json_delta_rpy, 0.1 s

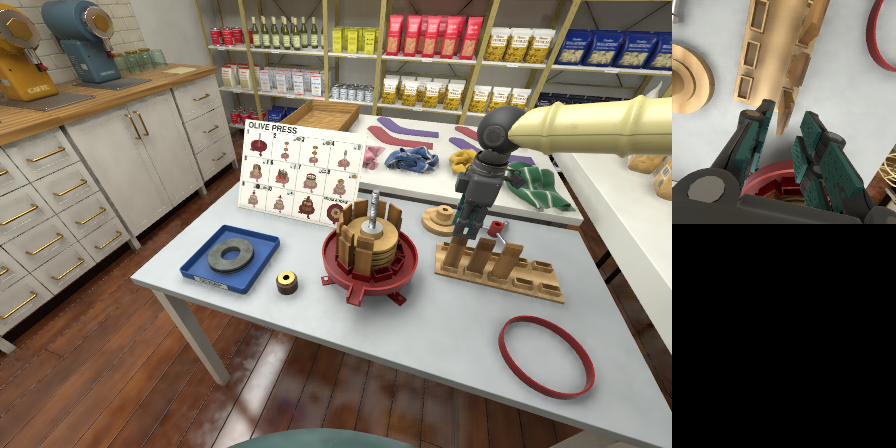R 687 -196 924, -1 0 -100, -99 13 1, 31. Head 11 40. Camera 134 15 1352, 75 14 -64, 19 -98 0

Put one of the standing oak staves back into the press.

{"arm": {"position": {"x": -0.8, "y": -0.7, "z": -7.3}}}
